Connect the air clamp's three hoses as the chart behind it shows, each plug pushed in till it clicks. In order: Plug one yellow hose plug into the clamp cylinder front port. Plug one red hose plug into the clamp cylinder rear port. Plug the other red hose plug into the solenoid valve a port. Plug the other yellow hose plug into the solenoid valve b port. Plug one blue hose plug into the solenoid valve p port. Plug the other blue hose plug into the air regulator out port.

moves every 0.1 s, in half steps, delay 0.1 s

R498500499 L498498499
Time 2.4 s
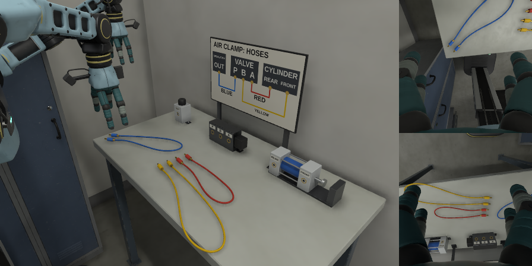C529 R440576425500600500446500584112t519434631i519566631m481566631r481434631e419506353 L424564532500600500554500416112t519566631i519434631m481434631r481566631e355541534

R498494499 L496494499
R498480499e501482503 L496480499e503482499
R496460499e501464503 L496462499e503464499
R496442499e499448502 L499442497e503446497
R496434499e499442502 L497434497e506440496
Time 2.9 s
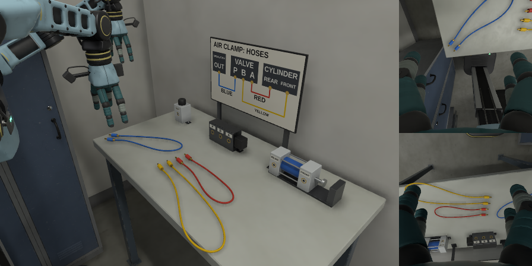C529 R440574426500600500446500584112t519434631i519566631m481566631r481434631e419504353 L424561532500600500554500416112t519566631i519434631m481434631r481566631e355539534

R499434497e499442502 L497434497e506440496
R499440497e501444503 L498440499e503444497
R498448499e503446503 L498448499e503446499
R498460499e507448505 L498460499e499454504
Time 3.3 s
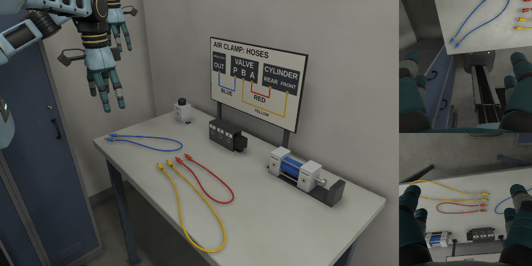C529 R440563425500600500446500584112t519434631i519566631m481566631r481434631e418495353 L424551531500600500554500416112t519566631i519434631m481434631r481566631e356529534

hold
hold
hold
hold
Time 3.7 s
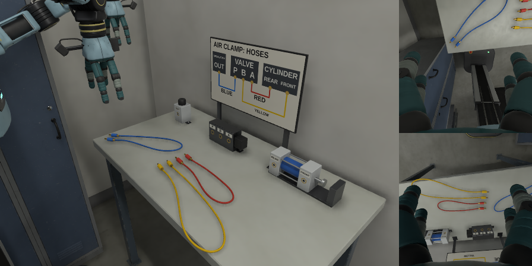C529 R440558425500600500446500584112t519434631i519566631m481566631r481434631e419489353 L424546531500600500554500416112t519566631i519434631m481434631r481566631e355524535

hold
B503498501
B509492503
B519485505
B528478507
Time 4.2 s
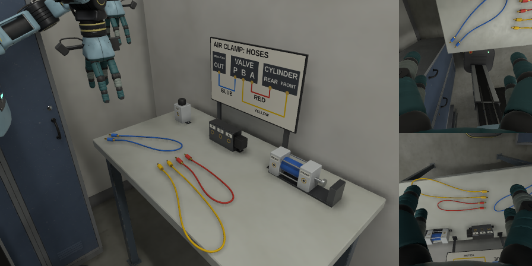C529 R441558426500600500446500584112t519434631i519566631m481566631r481434631e421489353 L425545532500600500554500416112t519566631i519434631m481434631r481566631e357524534

B536472509
B542467512
B548463514
B553459514
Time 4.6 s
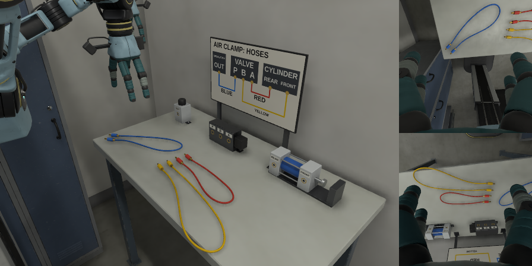C529 R459558427500600500444500583112t519434631i519566631m481566631r481434631e440489354 L440546532500600500556500417112t519566631i519434631m481434631r481566631e371524533

B555457515
B556457515
B555458515
B553459514
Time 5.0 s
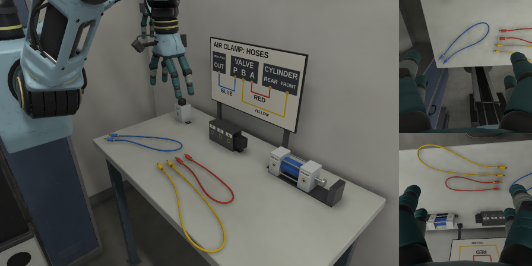C529 R487558429500600500441500580112t519434631i519566631m481566631r481434631e470489356 L463546534500600500560500420112t519566631i519434631m481434631r481566631e394524532

B548462513
B543466512
B536472510
B528478508
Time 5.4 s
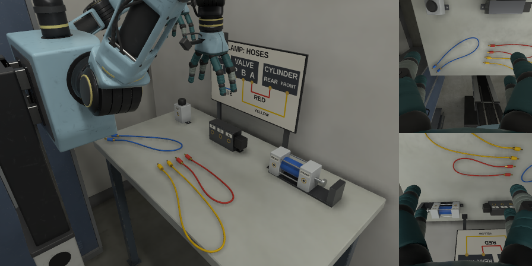C529 R512559433500600500438500578112t519434631i519566631m481566631r481434631e498489358 L485546536500600500563500422112t519566631i519434631m481434631r481566631e415524532

B519485505
B510491503
hold
hold
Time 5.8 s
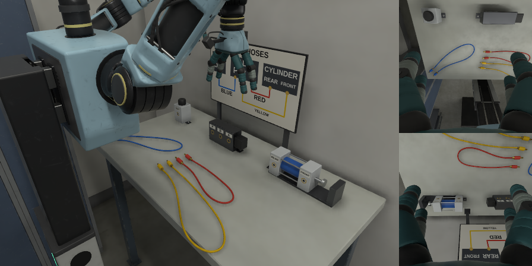C529 R523559434500600500436500577112t519434631i519566631m481566631r481434631e510489360 L494546538500600500564500423112t519566631i519434631m481434631r481566631e424524532

hold
hold
hold
hold
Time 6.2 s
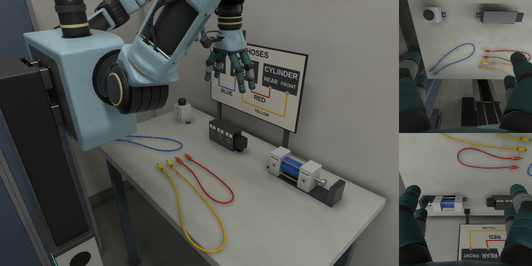C529 R522558434500600500436500577112t519434631i519566631m481566631r481434631e510489360 L493545537500600500564500423112t519566631i519434631m481434631r481566631e424524532

hold
hold
hold
hold
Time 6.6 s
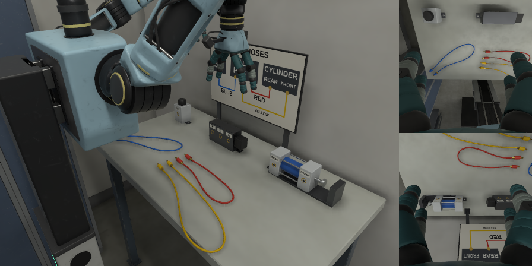C529 R523558434500600500436500577112t519434631i519566631m481566631r481434631e510489360 L493546538500600500564500423112t519566631i519434631m481434631r481566631e424524532

hold
hold
R500502500510500508500t500507500i500493500m500493500r500507500e519520484
R501504503520500514500t500512500i500488500m500488500r500512500
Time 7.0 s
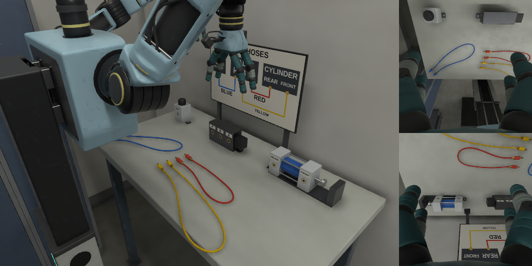C529 R522558434500600500436500577112t519434631i519566631m481566631r481434631e510489360 L493546538500600500564500423112t519566631i519434631m481434631r481566631e424524532

R501516513542496524500t500511500
R505528526561492531500t500511499i500489499m500489499r500511499e555600422
R505532543582490537500t500511500i500489500m500489500r500511500e560638407
R505528555596490540500t500511500i500489500m500489500r500511500e555670405
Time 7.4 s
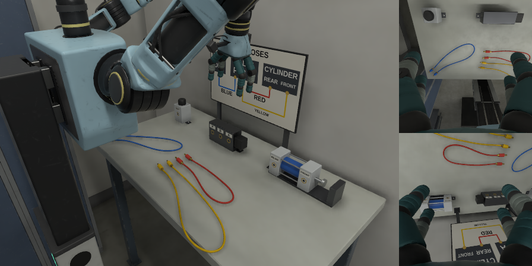C529 R523560437489598518436479574090t519447631i519554631m481554631r481446631e516497352 L493546538500600500564500423112t519566631i519434631m481434631r481566631e424524532

R503518565606494537500t500512500i500488500m500488500r500512500
R503510567607498534500t500512500i500489500m500489500r500511500
R508508563601508527500t500512500i500489500m500489500r500511500
R518510554593518520500t500512500i500488500m500488500r500512500
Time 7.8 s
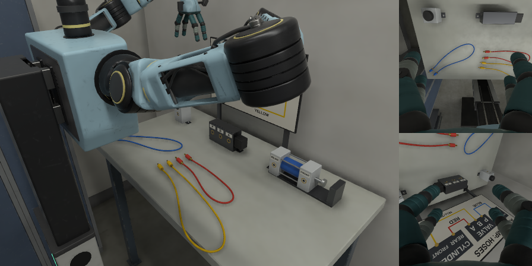C529 R523564448468570564443432546063t519462631i519541631m481541631r481459631e523524338 L494546537500600500564500423112t519566631i519434631m481434631r481566631e424524532

R537520539581532513500t500512500i500488500m500488500r500512500
R557532526570544507500t500511500i500488500m500488500r500512500
R579552511553558501500t500505500i500489500m500489500r500511500e471582474
R587568503537566499500t500503500i500494500m500494500r500506500
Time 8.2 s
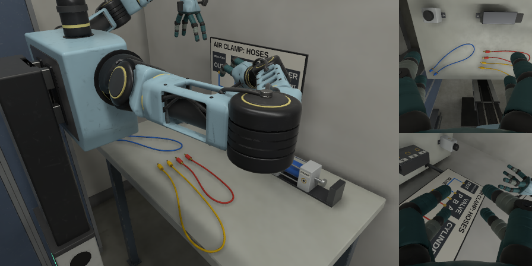C529 R528565456473529592454412514036t519476631i519528631m481528631r481472631e522543332 L493546537500600500564500423112t519566631i519434631m481434631r481566631e424524532

R554568516520552497500t500503499i500496499m500496499r500504499
R507554537510530497500t500509497i500489496m500489496r500511496
R470538557503510497500t500501500i500499500m500499500r500501500
R453534568501502496500t500498501
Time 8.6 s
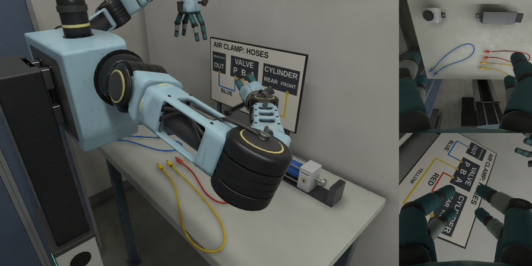C529 R539575459501512599457410511022t519481630i519520631m481520631r481480631e519556331 L493546537500600500564500423112t519566631i519434631m481434631r481566631e424524532

R448544577500506494500
R443558583495510492500
R434576584483512487500
R422592582472508483500e552528607
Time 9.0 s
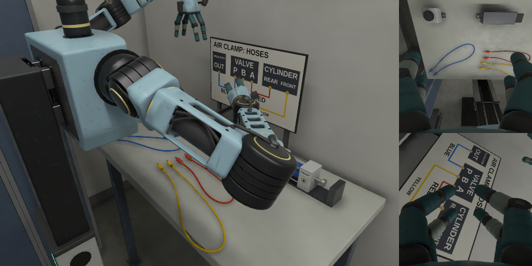C529 R532582471505511599456411512024t519480631i519520631m481520631r481480631e524564341 L493546538500600500564500423112t519566631i519434631m481434631r481566631e424524532

R406606574458500476500e549522614
R394614565449490470500e544516623
R384616553441480465500e542500633
R378614540436468461500
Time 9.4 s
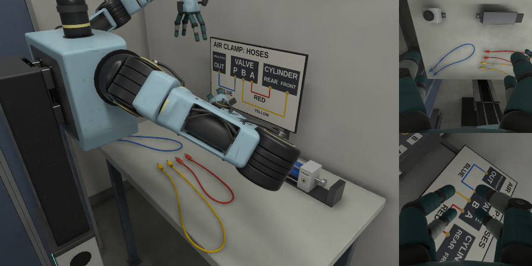C529 R519598484509527596447420527025t519479631i519521631m481521631r481479631e532569358 L493546538500600500564500423112t519566631i519434631m481434631r481566631e424524532

R374612528433458458500
R373606514431448455500
R377600499430438452500
R385590482429428450500
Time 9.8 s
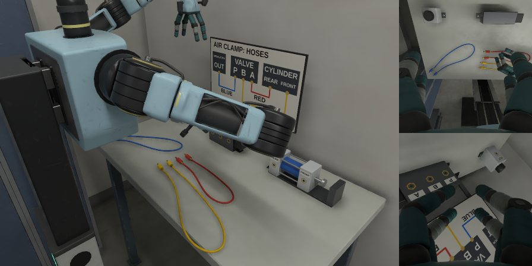C529 R499617490501557582425446538025t519479631i519521631m481521631r481479631e537567381 L493546538500600500564500423112t519566631i519434631m481434631r481566631e424524532

R396580470429422450500
R411568458431416451500
R427556451431414455500
R442544444432412459500
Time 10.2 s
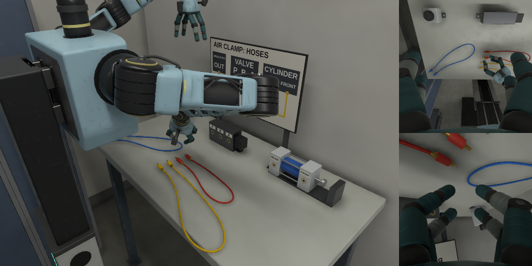C529 R481632486493584553403482515025t519479631i519521631m481521631r481479631e535557406 L493546538500600500564500423112t519566631i519434631m481434631r481566631e424524532

R456532441432412466500
R468520443438420472500
R478508456449436481500
R488502470466456489500
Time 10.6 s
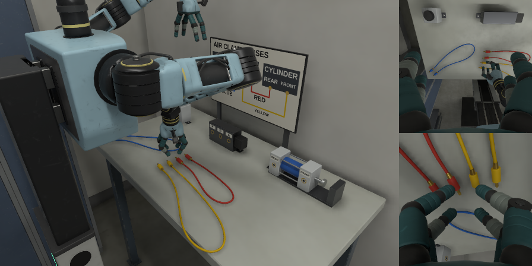C529 R474639476497599516405502470025t519479631i519521631m481521631r481479631e526547424 L493546538500600500564500423112t519566631i519434631m481434631r481566631e424524532

hold
R496498492
hold
hold
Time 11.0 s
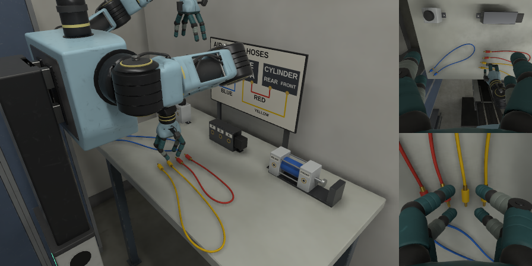C529 R472639472500600500412500452025t519479631i519521631m481521631r481479631e522546428 L493546538500600500564500423112t519566631i519434631m481434631r481566631e424524532

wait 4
R500498496
hold
hold
hold
R499508497
R499518497500498500500
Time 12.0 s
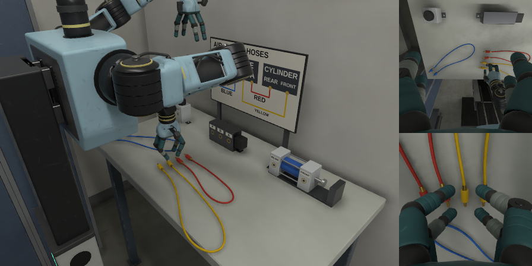C529 R472639472500600500412500452025t519479631i519521631m481521631r481479631e522546428 L493546538500600500564500423112t519566631i519434631m481434631r481566631e424524532

R501536498
R501550498500496500500
R501562496
R501564498501496498500t500505500i500495500m500495500r500505500e484536509
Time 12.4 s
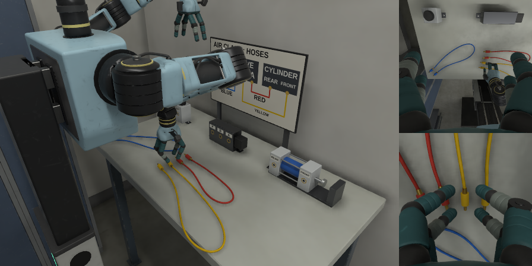C529 R472644472500600500413500451025t519479631i519521631m481521631r481479631e521549429 L493546538500600500564500423112t519566631i519434631m481434631r481566631e424524532

R501554496e487528506
R501538498t500506500i500494500m500494500r500506500e490520505
R501522498t500506500i500494500m500494500r500506500e496514500
Rt500505500i500494500m500494500r500506500e497504501
